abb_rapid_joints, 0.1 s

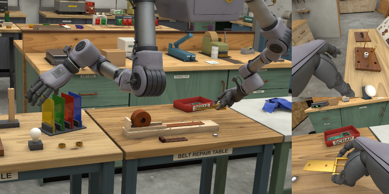R joints -19 45 68 119 -24 -24, 331 -520 78, 31 58 -76, 84 -54 -7, 30, tips 14 15 124, 23 77 125, 5 45 63, -12 43 56, -27 36 54. L joints -23 6 119 -38 -80 115, 328 412 248, 48 9 -87, 17 -98 0, 96, tips 15 12 123, 26 -105 124, 5 -106 125, -16 -106 122, -40 -102 103. Torso joints 723. Base. Camera -1118 1114 682, 75 -61 -26, -62 -78 6
T_ROB_R: MoveAbsJ [-19.4,45.4,68.3,118.8,-23.7,-23.8], vmax, fine, tool0;
T_ROB_R: g_MoveTo 30.5;
T_ROB_R: Set_thumb [14.3,15.4,124.4];
T_ROB_R: Set_index [23.2,77.0,125.4];
T_ROB_R: Set_middle [5.0,44.7,63.1];
T_ROB_R: Set_ring [-11.7,42.5,55.8];
T_ROB_R: Set_little [-26.9,36.4,54.3];
T_ROB_L: MoveAbsJ [-23.4,5.6,118.9,-38.1,-79.6,114.6], vmax, fine, tool0;
T_ROB_L: g_MoveTo 96.0;
T_ROB_L: Set_thumb [15.0,12.0,123.1];
T_ROB_L: Set_index [25.9,-105.4,124.4];
T_ROB_L: Set_middle [5.0,-106.2,125.3];
T_ROB_L: Set_ring [-16.1,-106.4,121.7];
T_ROB_L: Set_little [-39.7,-102.0,103.2];
Set_torso [722.6];
Set_base [0.0,0.0,0.0];

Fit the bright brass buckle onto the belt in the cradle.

T_ROB_R: MoveAbsJ [-19.5,45.5,68.3,118.9,-23.7,-23.9], vmax, fine, tool0;
T_ROB_R: g_MoveTo 15.0;
T_ROB_R: Set_thumb [20.7,50.5,114.2];
T_ROB_R: Set_index [20.2,42.4,113.8];
T_ROB_R: Set_middle [5.0,44.3,63.5];
T_ROB_R: Set_ring [-11.5,41.8,56.2];
T_ROB_R: Set_little [-27.0,37.1,53.8];
T_ROB_L: MoveAbsJ [-23.5,5.6,118.9,-38.1,-79.6,114.6], vmax, fine, tool0;
Set_base [-0.9,0.0,0.1];
